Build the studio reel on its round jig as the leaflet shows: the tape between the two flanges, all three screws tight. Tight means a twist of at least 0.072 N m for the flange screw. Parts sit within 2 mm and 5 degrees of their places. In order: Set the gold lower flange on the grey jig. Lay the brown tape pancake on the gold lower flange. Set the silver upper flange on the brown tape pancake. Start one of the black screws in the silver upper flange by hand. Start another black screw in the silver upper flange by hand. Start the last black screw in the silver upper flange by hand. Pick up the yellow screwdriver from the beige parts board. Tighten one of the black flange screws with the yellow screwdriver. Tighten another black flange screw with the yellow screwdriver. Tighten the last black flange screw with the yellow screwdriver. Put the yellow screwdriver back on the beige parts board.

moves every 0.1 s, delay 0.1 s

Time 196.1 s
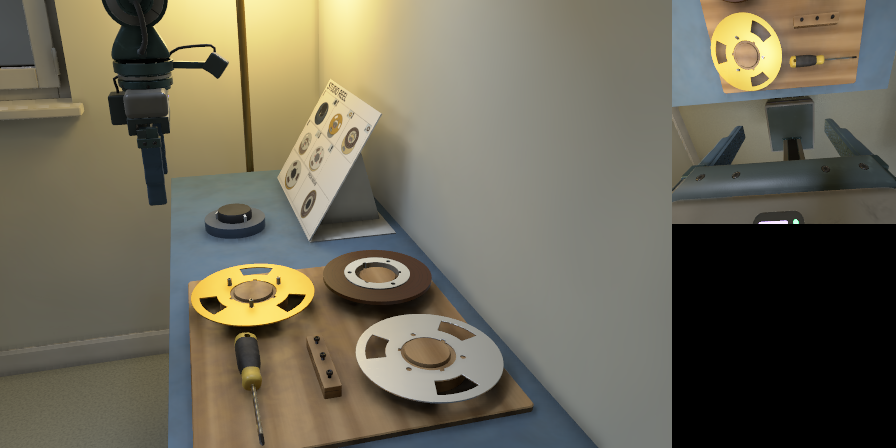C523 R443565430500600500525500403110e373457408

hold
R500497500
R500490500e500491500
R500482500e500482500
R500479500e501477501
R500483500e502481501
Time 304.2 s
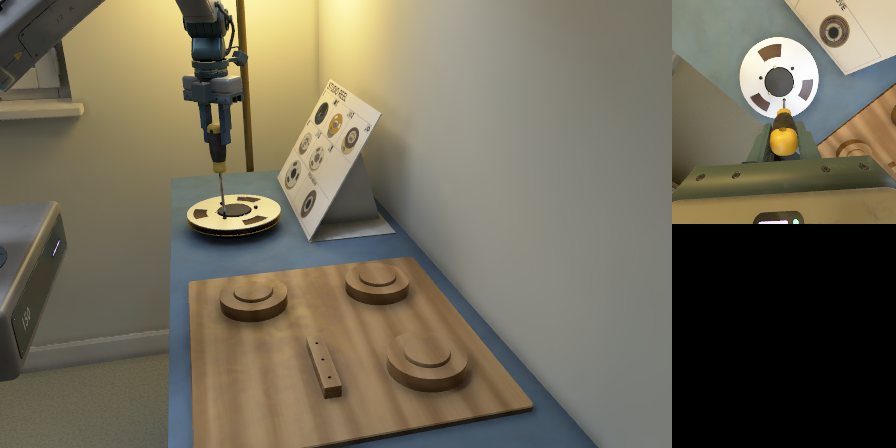C523 R442579535500600500585500447031e438484455

R501503501500557500500
R500503500500538500500e492495504
R500503500501517500500
hold
hold
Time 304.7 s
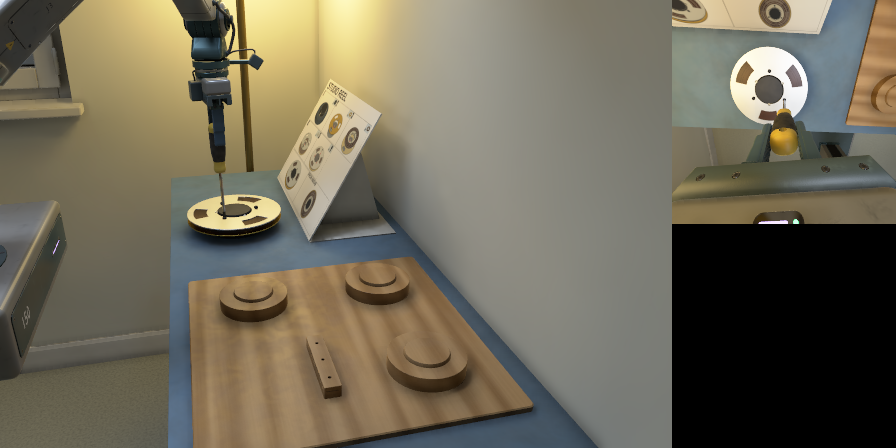C523 R442579535500600499537499407031e432481458

hold
R500502500500498500500
R500501500500494500500
R500497501500489500500
R499493502501484500500
R498491504501470500500
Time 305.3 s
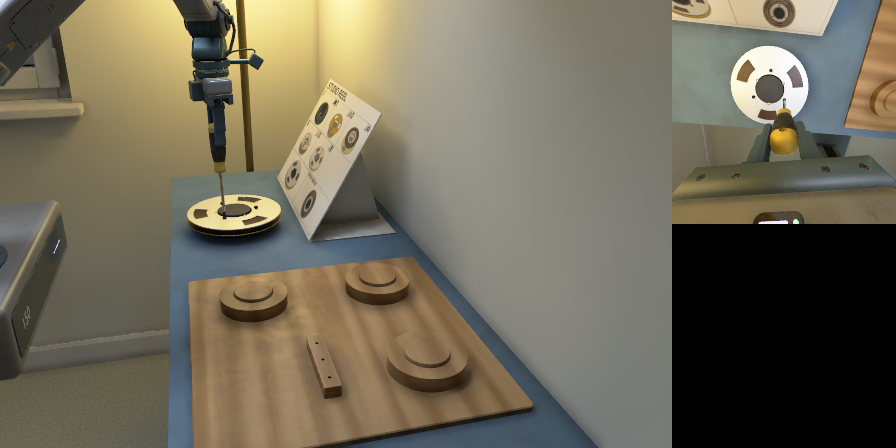C523 R442579535500600499544499410031e433481457

R498492506500456500500
R498494508499446500500e513514500
R498495510499444500500e514516501
R497497509500443500500e514516502
R497498509500443500500e512515502
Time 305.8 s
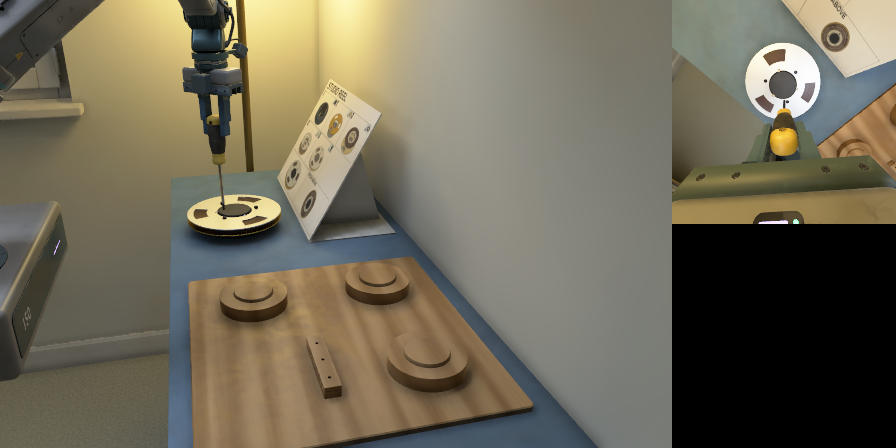C523 R441575539500600500596500473031e439487457

R497500508500442500500e511516503
R498500508500442500500e510516504
R498500508500442499500e510517504
R498500508500442499500
R498500509500442500500
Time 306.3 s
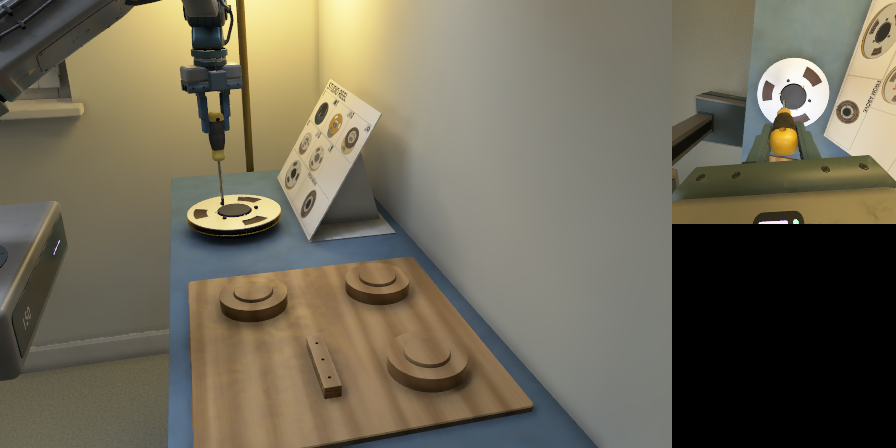C523 R439575543500600500580500559031e443493458

R498500509500443500500
R498500509500443500500e506517506
R497500508500442500500e506518507
R498500509500442500500e505517507
R498500509500442499500e503515508
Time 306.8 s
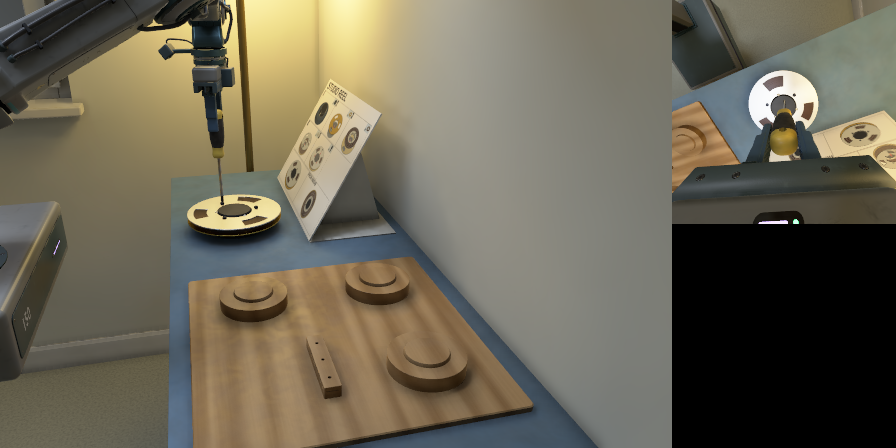C523 R438575548500600500493500600031e446502461

R498500509500442499500e501514508
R497500509500442500500e500514508
R498502509500443500500e500515509
R498503509500444500500e500515509
R499503507500453500500e499512508
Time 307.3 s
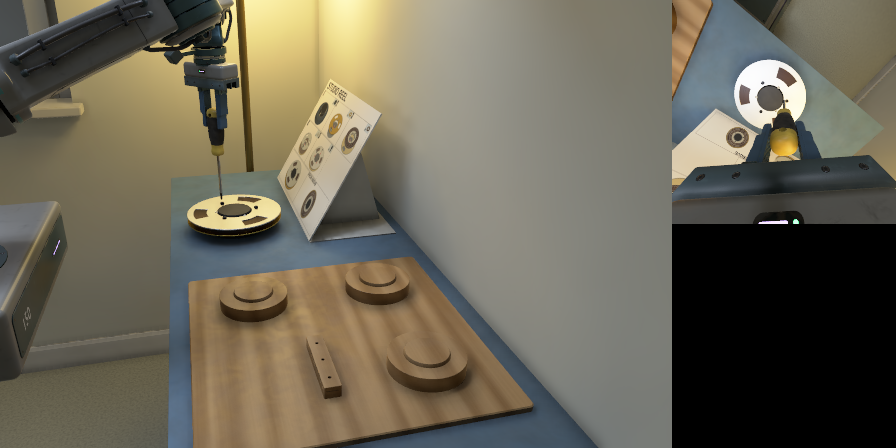C523 R437575553500600500412500547031e447509465

R499502505500465500500e499509506
R499501502500481500500
hold
hold
hold
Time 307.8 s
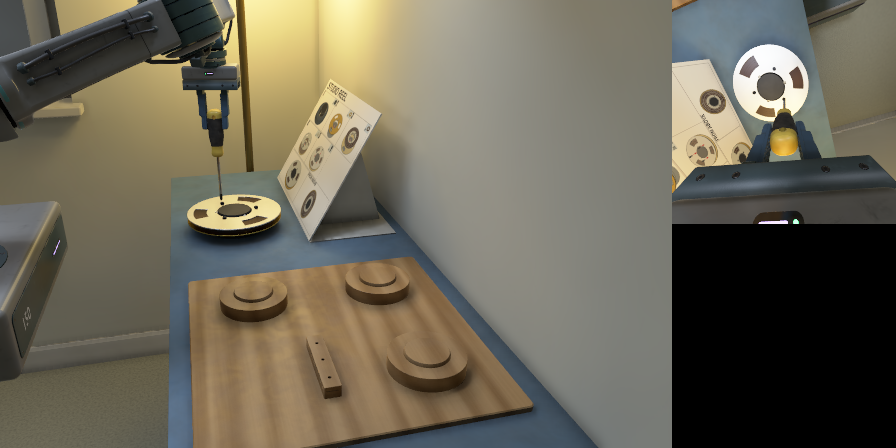C523 R437576555500600500400500497031e447513468

R501502500
R501505500
R501507499500501500500
R500507499500505500500
R500505499500515500500
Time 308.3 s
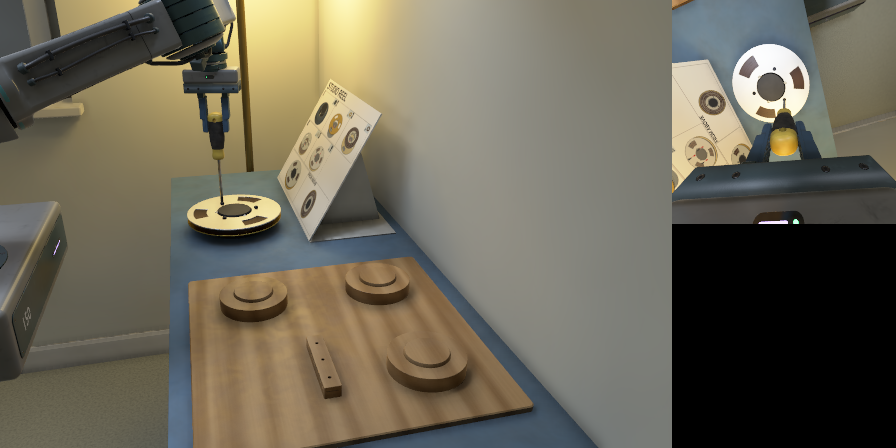C523 R437578555500600500400500499031e447514468

R500505500500527500500
R499505500500543500500
R499504500500555500500e497495501
R499504500500561500500e497495501
R500504500500562501500e497494500
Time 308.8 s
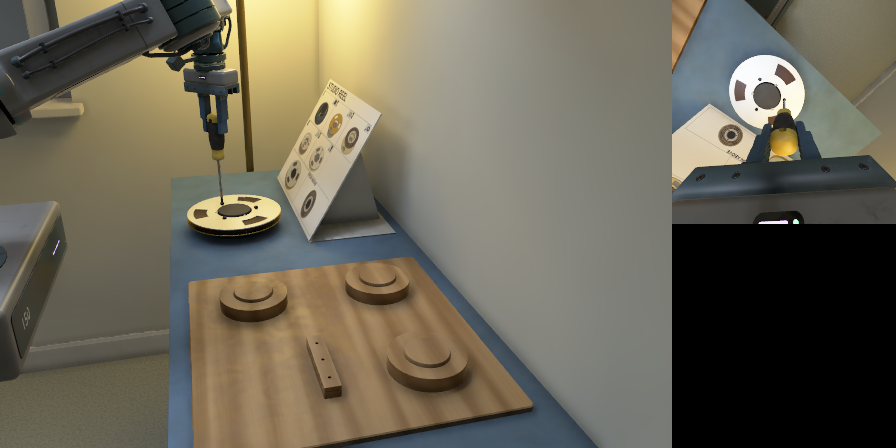C523 R437578555501600500420500560031e446511468

R500504500500562501500e495491501
R499504500500562500500e494491501
R499504501500563500500e493491502
R499504501500563500500e493491502
R500504501500562501500
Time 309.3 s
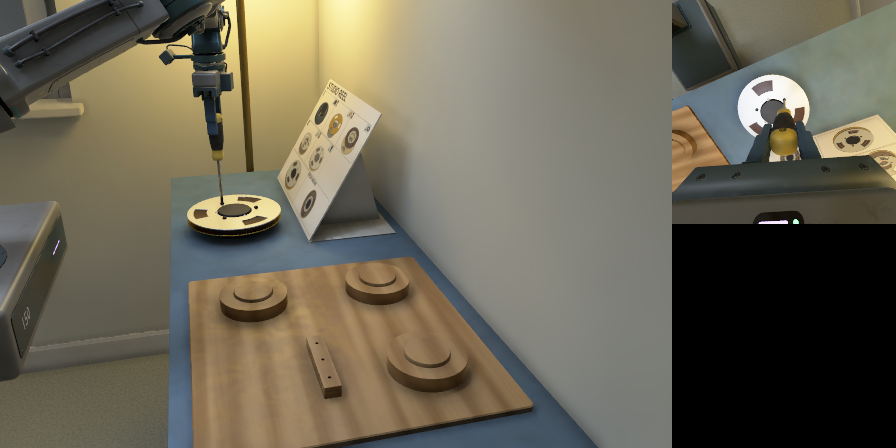C523 R436578555501600500514500599031e443507468

R500504501500562501500
R500504501501563500500
R499504501500563500500e491492503
R500504501500562500500e492494503
R501504501500562501500e492494503
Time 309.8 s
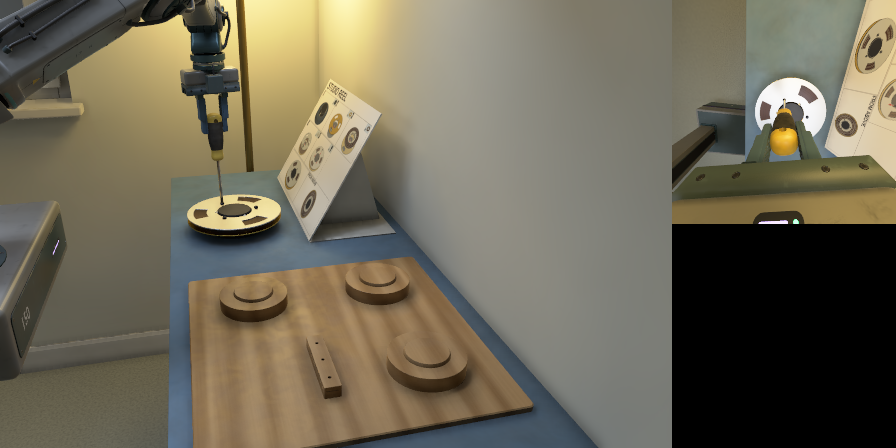C523 R436578555501600500594499535031e438501469

R501504501501562500500e490491503
R500504501501563500500e490491503
R500504501500563500500
R501504501500562501500
R501504500501562501500
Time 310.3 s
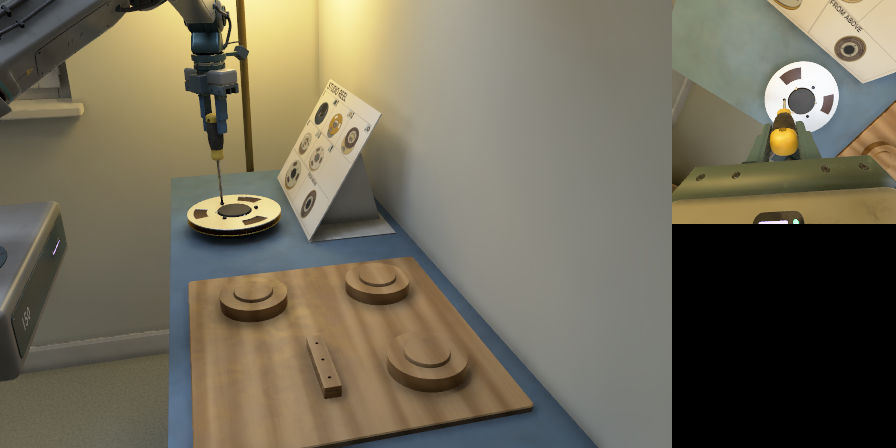C523 R437578556501600499575499434031e433497471

R501504500501562500500
R500504500501563500500e490493503
R500504500500563500500
R501504500501562501500
R501504500501562501500
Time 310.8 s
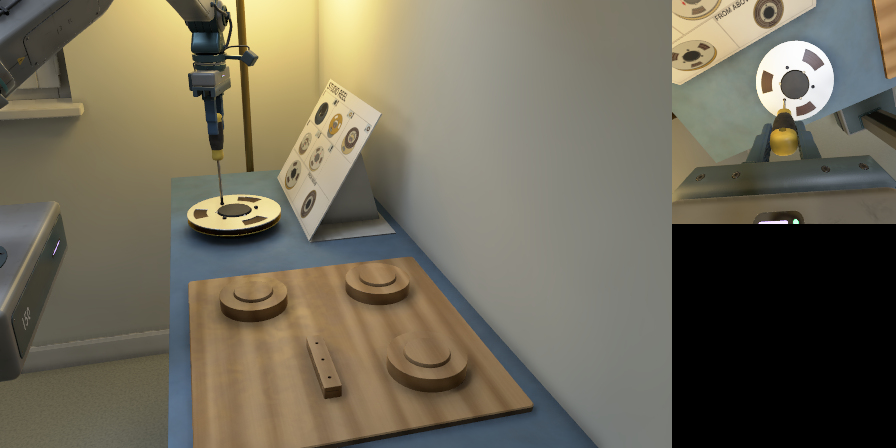C523 R437579555500600499478500402031e427492473

R500504500500562500500
R500504500500563500500e487495505
R500504500500563500500e488495504
R500504500501558500500e486495505
R500502500501535500500e487495504
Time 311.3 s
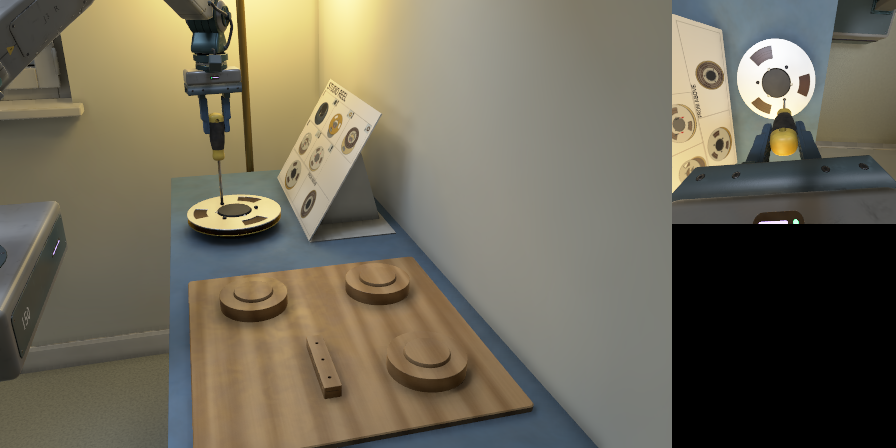C523 R438579555500600500404500472031e420489475

R499500500501509500500
R500497500500496500500
R500495500500492500500
R500495500500479500500
R500498500500462500500
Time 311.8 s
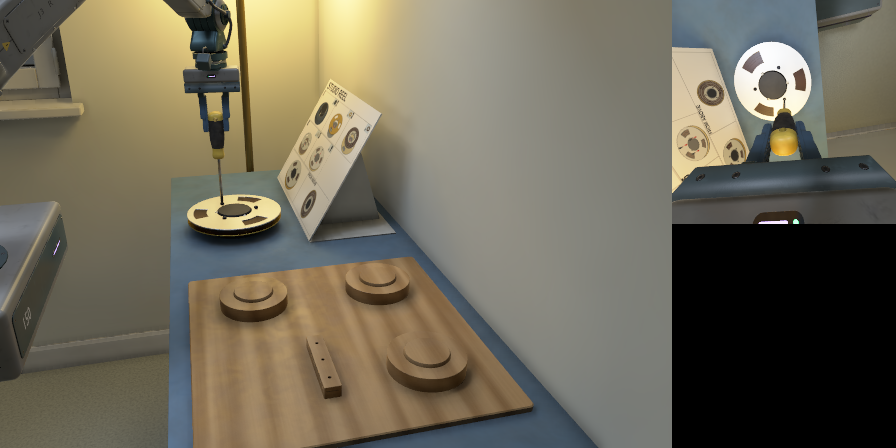C523 R438578555500600500401500483031e417488475

R501500500500450500500
R500500501500444500500
R499499501500441500500
R499500500500440500500
R500500500500440500500
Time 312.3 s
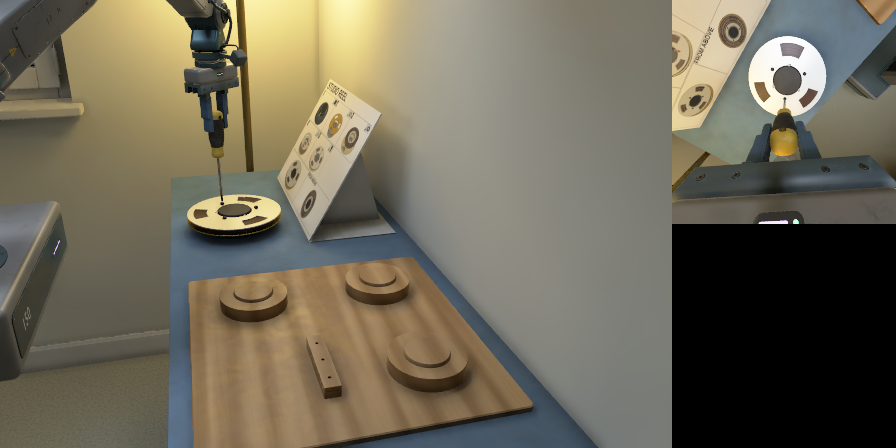C523 R437577555500600500453500412031e422489474

R500500500499440500500e515509496
R499499500499440500500
R499500500500441500500
R499499500500441500500
R499500499500440500500
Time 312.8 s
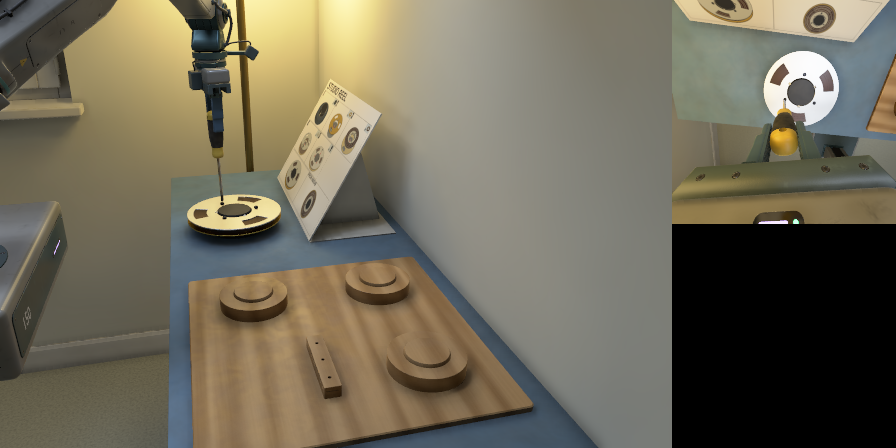C523 R437577556500600500553500415031e428493472

R499500499500440500500e513509496
R499500499500440500500
R500500498500440499500
R500500499500440499500
R500499499499440500500e512511497
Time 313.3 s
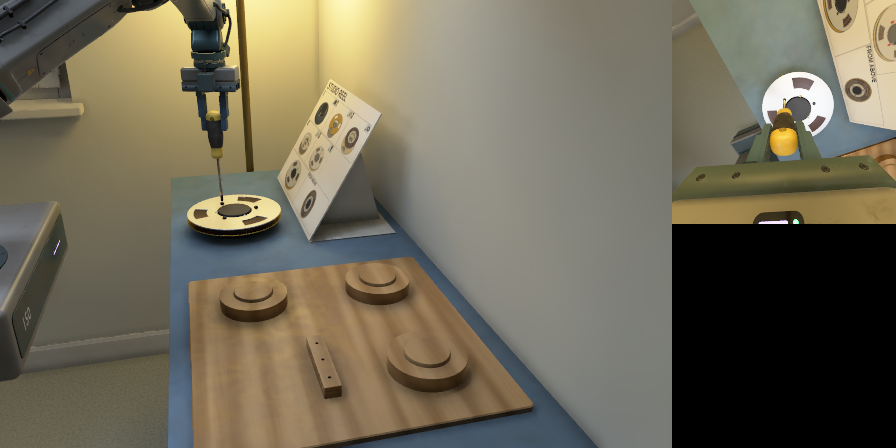C523 R437577555500600500600500503031e434497470

R499499499499440500500
R500500499500441500500
R500500499500441500500
R500500499500440500500e510512497
R501500499500442500500
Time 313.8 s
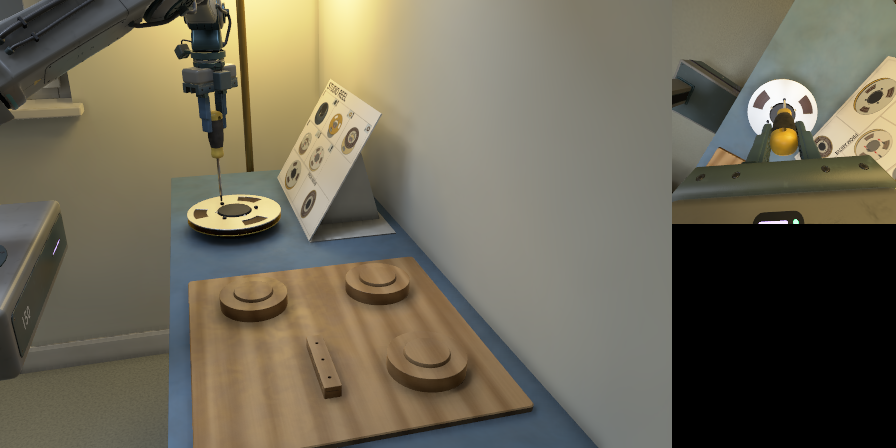C523 R436577555500600500548500588031e439501469

R501500499500452500500
R500499499500464500500
R500500500500480499500
hold
R500499500500499500500
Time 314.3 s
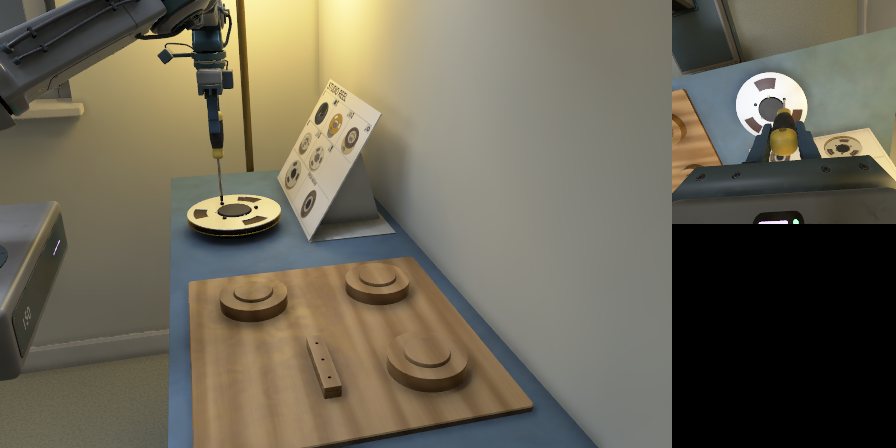C523 R437577555500600500486500599031e442505468

hold
hold
R500502499
R500504499
R500505499500501500500
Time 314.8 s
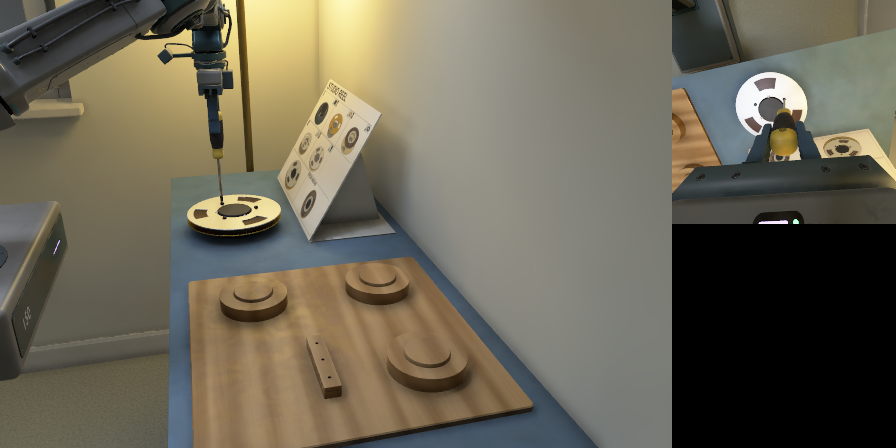C523 R437578555500600500486500599031e442505468

R500505500500505500500
R500503500500515500500e500502501
R499503500500527500500
R500503500500542501500
R499504500500553500500
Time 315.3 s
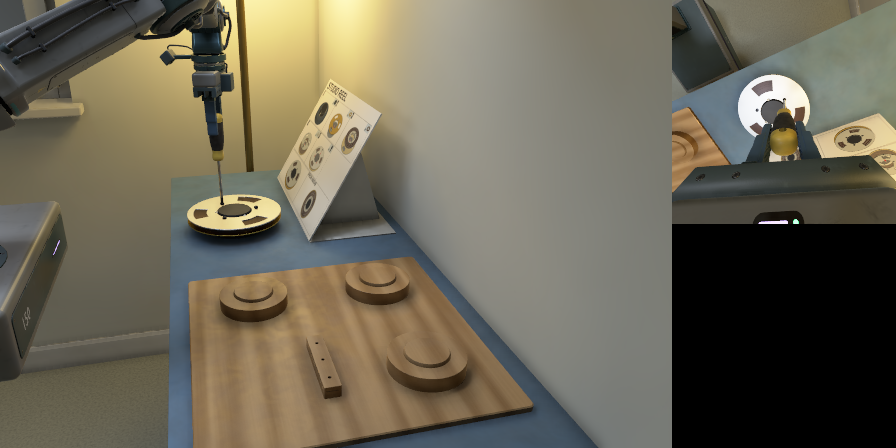C523 R437578555500600500520500598031e441504468

R499504501500559500500e493493502
R499503501500560500500
R500503501500561501500
R500503501501561500500
R499503501500561500500
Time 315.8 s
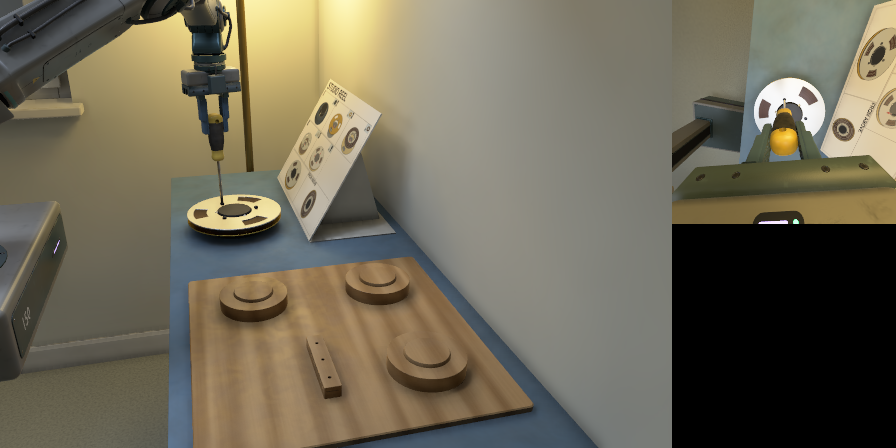C523 R437579555500600500591500542031e438500469

R500504501500561500500e491493504
R500503501500561500500e492494503
R501503501501561500500
R501504501501561500500
R501504501500561500500
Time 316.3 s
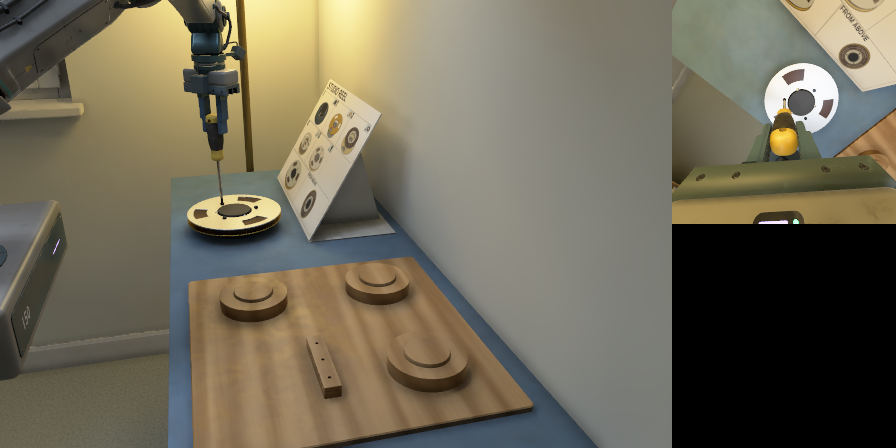C523 R437579555500600500582500443031e432496471

R501504501500561500500
R500504500500561500500
R500504500501561500500e489494503
R500504500501561500500e490495503
R501504500500561500500e489495503
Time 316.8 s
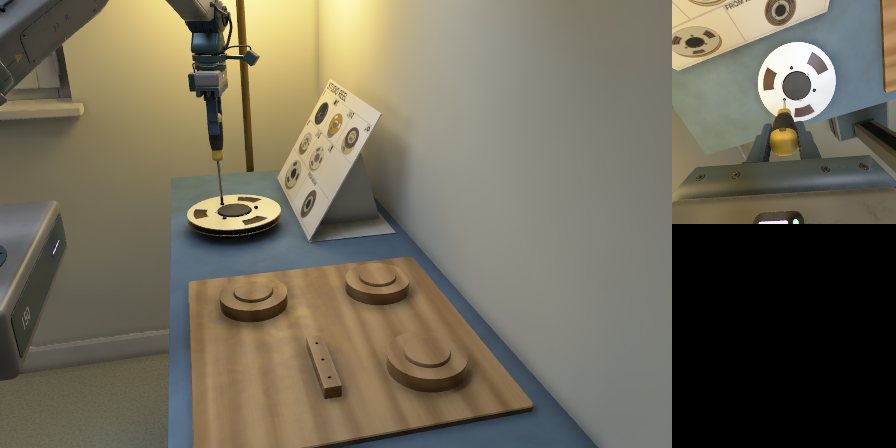C523 R437579555500600500491500400031e426492473

R501504500500561501500e488495504
R500504499501561500500e487494504
R500504499500561500500
R500504499500561500500
R500503500500556500500
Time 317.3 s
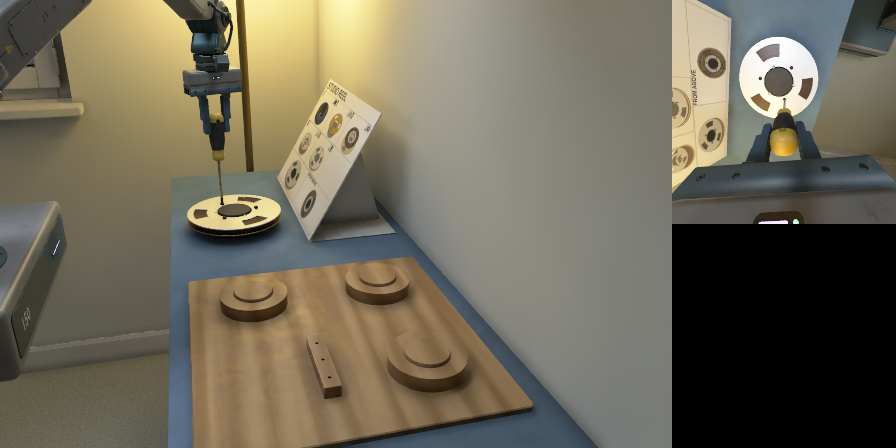C523 R438579555500600500409500458031e420489475

R499502500500534500500e486496505
R499499500500509500500
R500497500500496500500
R500495500500492500500
R500495500501478500500
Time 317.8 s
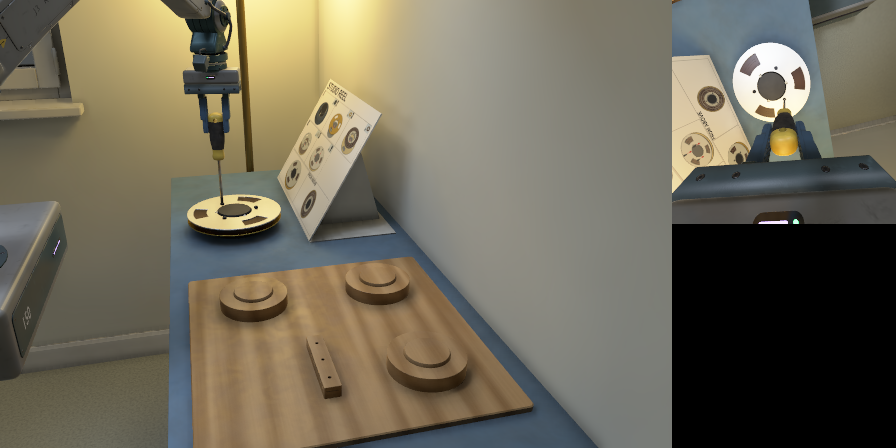C523 R438578555500600500400500492031e415487476

R500498500500461500500
R500500500500447500500
R499500500500441500500
R499499501500438500500
R499499500500438500500
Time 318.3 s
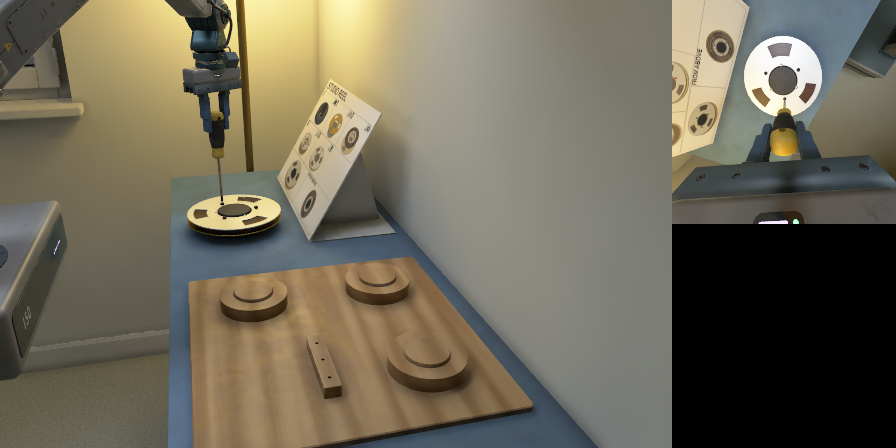C523 R437577555500600500435500424031e419488475

R500500500500438500500
R499500500500437500500e515507495
R499500500500437500500
R499499500500437499500
R499500499499438499500e513508496
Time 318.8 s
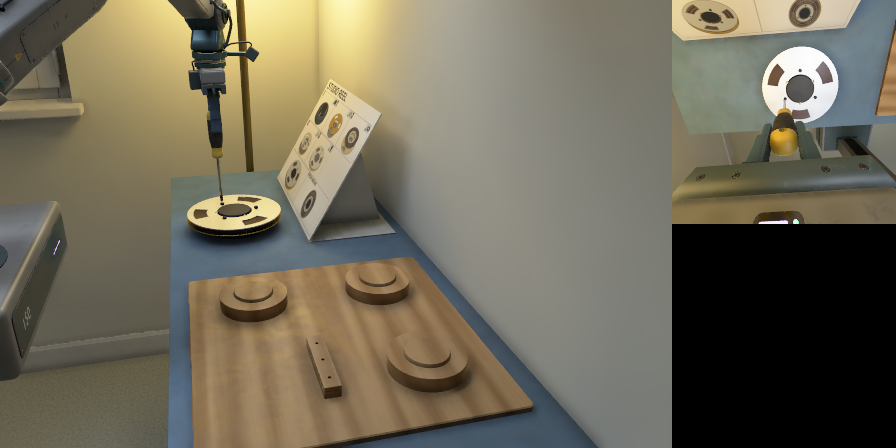C523 R437577555500600500547500412031e427491472

R498500499499437499500
R500500499499437500500
R500500499500437500500
R500499499500438500500e514509495
R500499498500438500500
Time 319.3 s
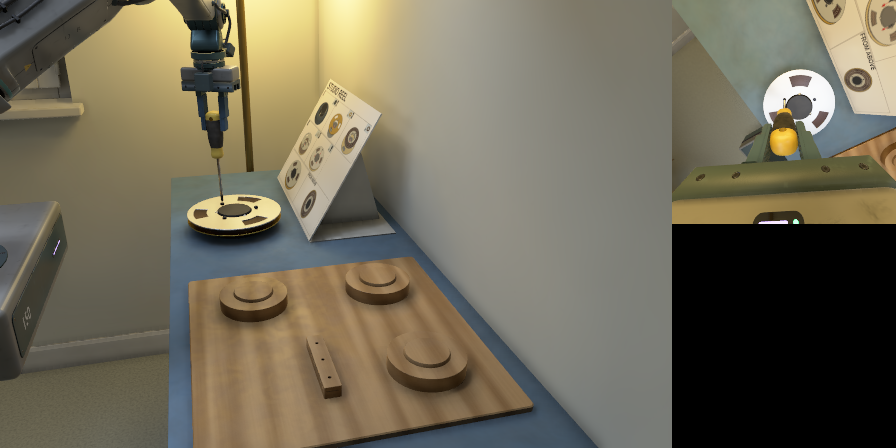C523 R437577555500600500600500491031e432495471

R500500499499437500500
R500500499500437500500
R500500499500437500500e511511497
R501499498500438500500
R501500499500437500500
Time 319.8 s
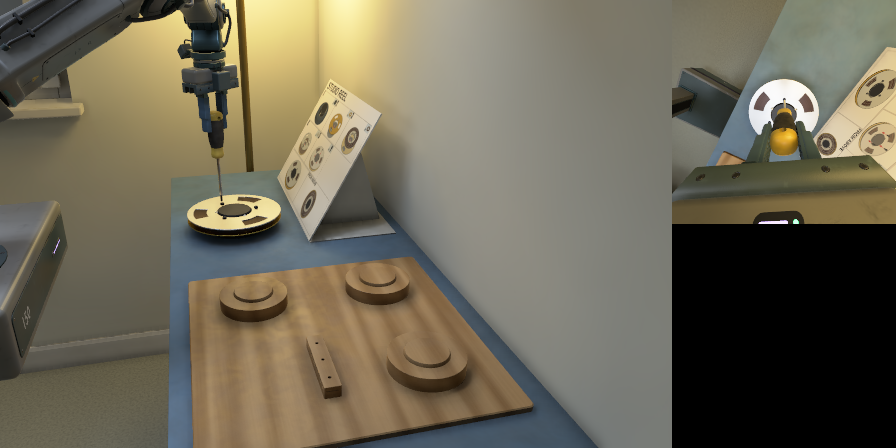C523 R437577555500600500545500589031e439501468

R500499500500437499500e510512498
R500500500500437499500
R501500500500438500500
R501500500500438500500
R501499500500437500500e507512500
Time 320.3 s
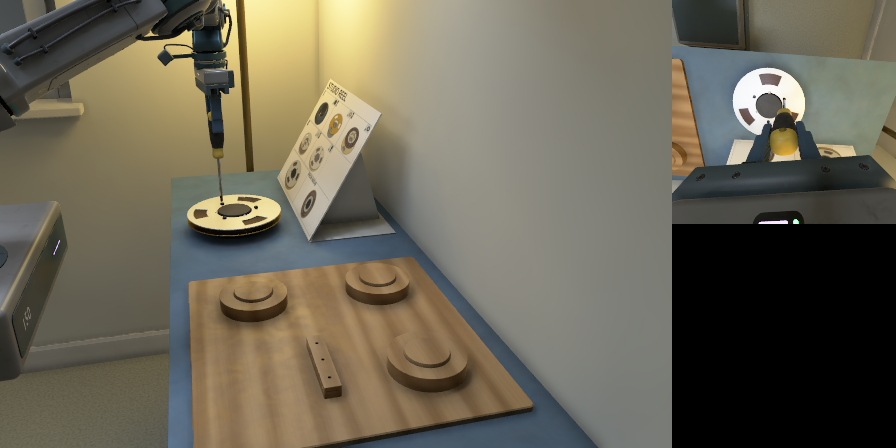C523 R437577555500600500451500587031e442505468

R500500500499437500500e508517500
R501500501500439500500
R500500501500449500500e506513500
R500499500500462500500
R500500500500479500500
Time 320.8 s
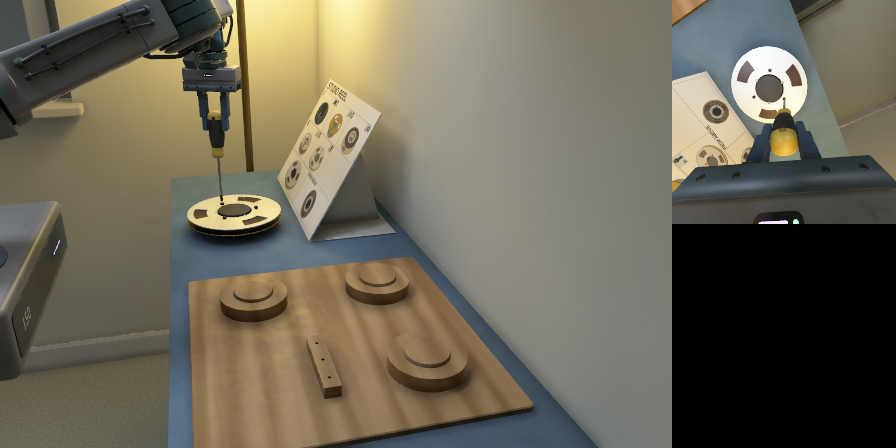C523 R437577555500600500400500506031e446512468

hold
hold
hold
R500502499
R500504499
R500505499500502500500
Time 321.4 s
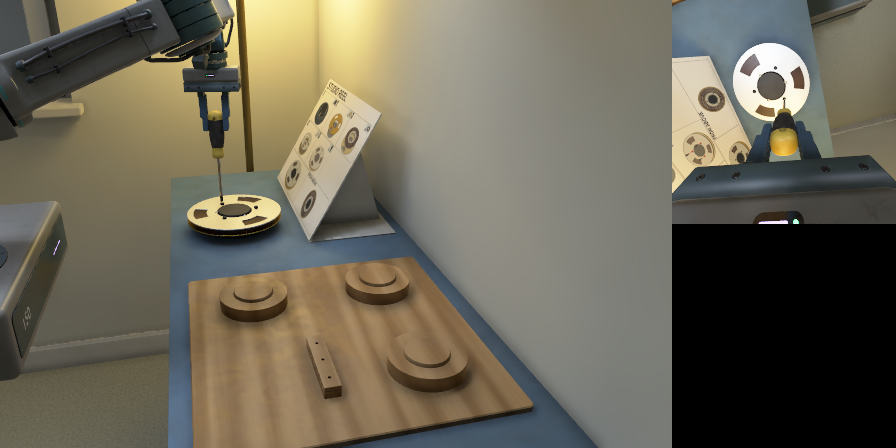C523 R437577555500600500400500494031e446513468

R500505499500505500500
R500504499500515500500
R500504499500527500500
R500504500499543501500e497496501
R499504500499555500500e496495501
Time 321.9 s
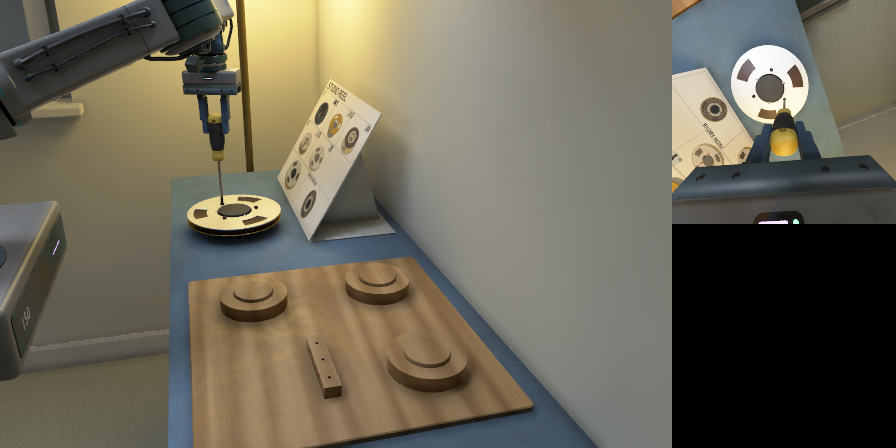C523 R437579555500600501401500514031e446512467

R499504499500561500500e496493501
R499504499500563500500e495491500
R499504500500563501500e494491501
R499504500500563501500e493490502
R499504500500563500500e493490502
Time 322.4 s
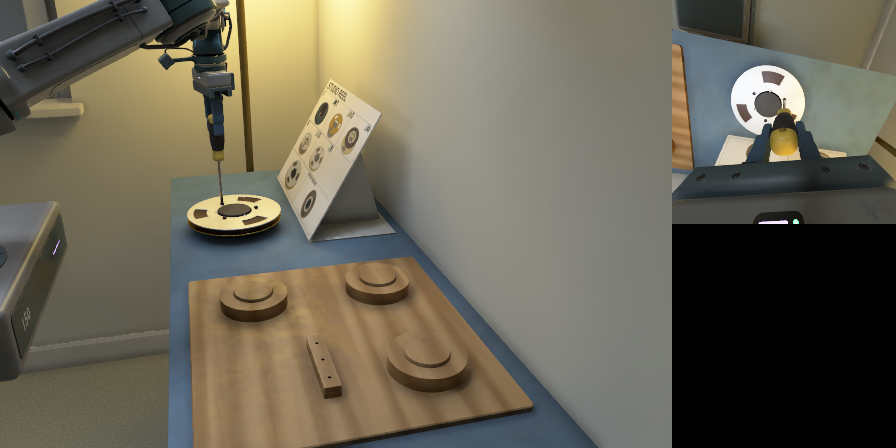C523 R437579555500600501459500591031e444508468

R499504500500563500500e493491502
R499504501500563501500
R499504501500563501500
R499504502500563500500
R499504502500563500500e490492504
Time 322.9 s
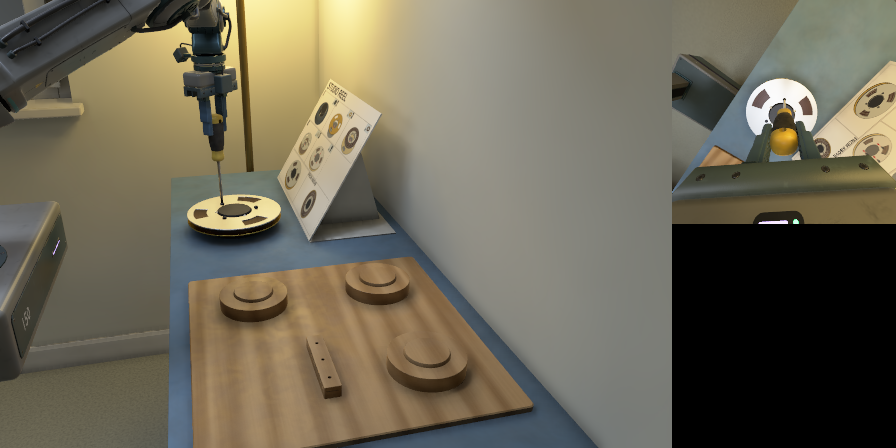C523 R437579555500600500562500579031e440502469

R500504502500563501500e491493503
R501504501501563501500e491492503
R501504501501563500500e490491503
R500504501500563500500e489492504
R501504501500563500500e489492504
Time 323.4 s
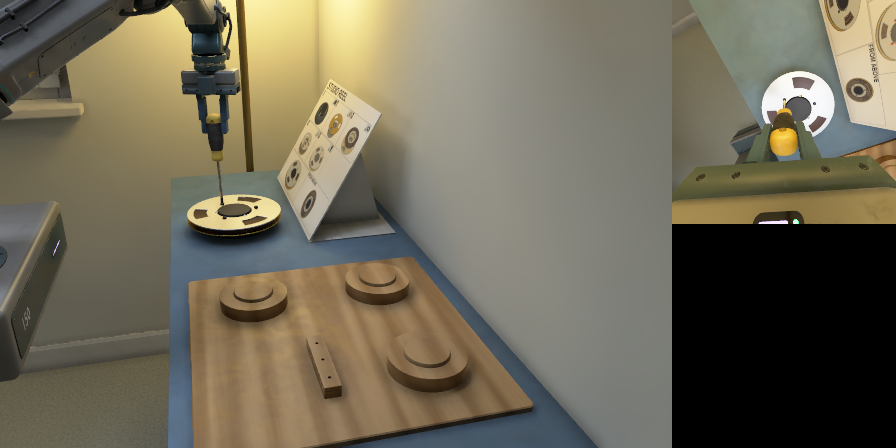C523 R437579555500600500598500482031e434497470

R501504501500563500500e488493504
R501504501500563500500e488493503
R501504500500563500500
R501504500501563500500
R501504500500563500500
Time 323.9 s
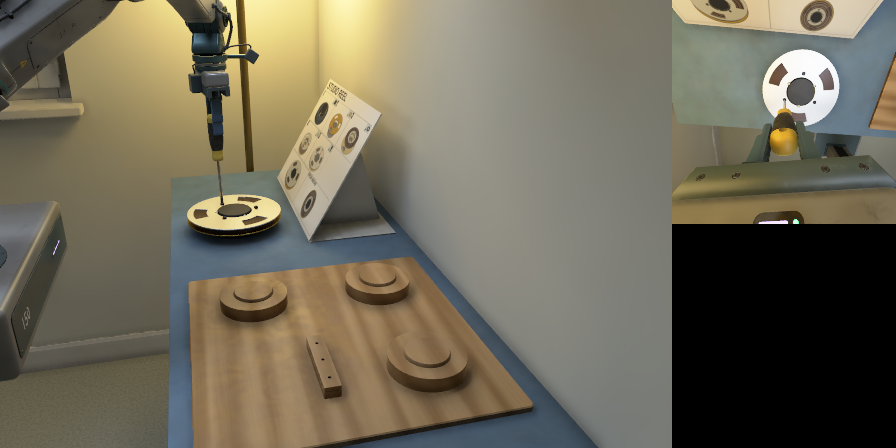C523 R437579555500600499530500405031e428493472

R501504500500563500500
R501504500500563500500e488494504
R500504499500563500500e489495503
R500504499500563500500
R500504499500563500500
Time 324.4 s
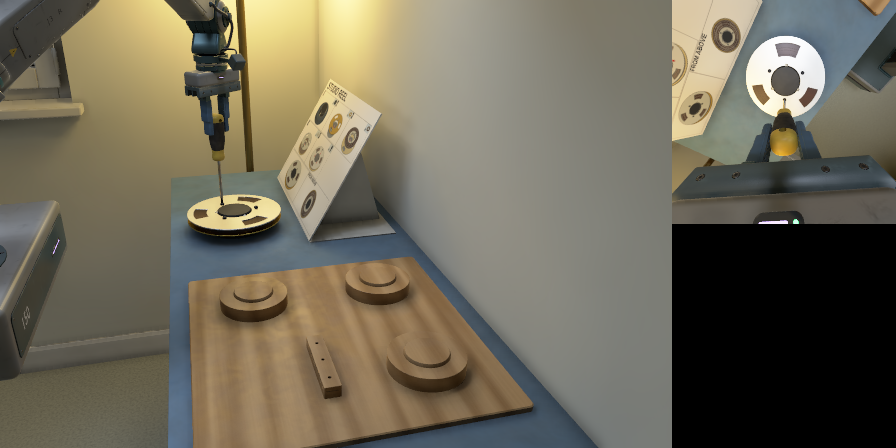C523 R438579555500600500423499437031e420489475

R500504499500559500500
R500502500500536500500e486496505
R500500500500510500500
R499497500500496500500
R500495500500491500500
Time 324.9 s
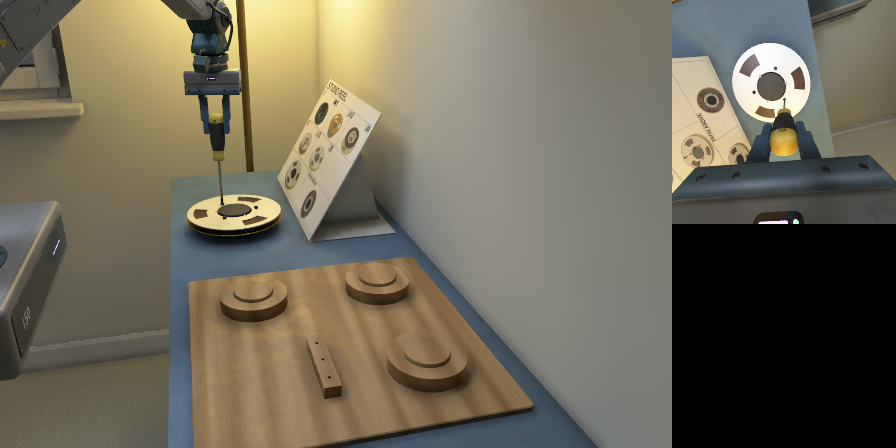C523 R438579555500600500400500494031e415487476

R500495500500478500500
R500498501500463500500
R500500501500450500500
R500499501500444500500
R500499500500441500500
